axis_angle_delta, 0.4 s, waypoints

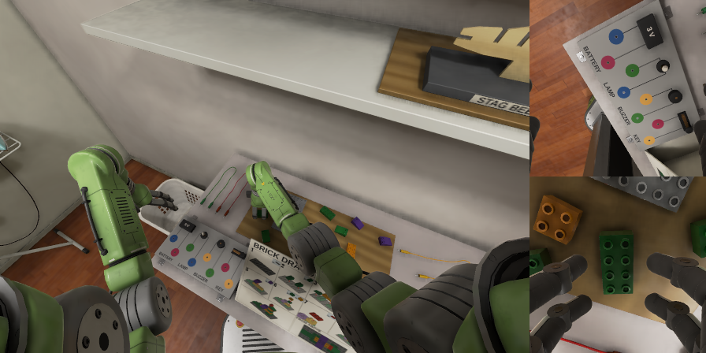R 526 -8 65, -1 0 -100, -99 12 1, 45, tips 18 -31 147, 18 30 147, -18 30 147, -18 -30 147. L 410 338 282, 0 0 -100, 54 -84 0, 126, tips 18 74 147, 18 -74 147, -18 -74 147, -18 74 147. Base. Camera 106 -3 893, 58 -3 -81, -5 -100 0

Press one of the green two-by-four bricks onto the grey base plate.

right position: 0.0 -0.1 -1.3; gripper: 4.5; thumb: 0.0 0.0 0.0; index: 0.0 0.0 0.0; middle: 0.0 0.0 0.0; ring: 0.0 0.0 0.0
left position: 0.0 0.0 0.0
base: 0.0 0.0 0.0
